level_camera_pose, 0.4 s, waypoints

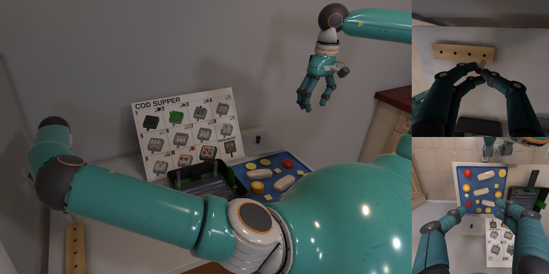R 322 353 777, 0 100 0, -88 0 -47, 50, tips 0 -34 146, 12 33 147, -12 33 147. L -384 600 609, 0 99 -13, -38 12 92, 0, tips 0 9 143, 12 -13 147, -12 4 141. Base. Camera 712, 0 52 86, 100 0 0
R580588444500600500412500453050t500500500i500500500m500500500 L404650402500599487462512592000t500500500i500500500m500500500 B500500500

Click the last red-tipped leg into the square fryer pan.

R581588444500600500412500453050 L424639406500599487462512592000t500477486i500529485m500510494
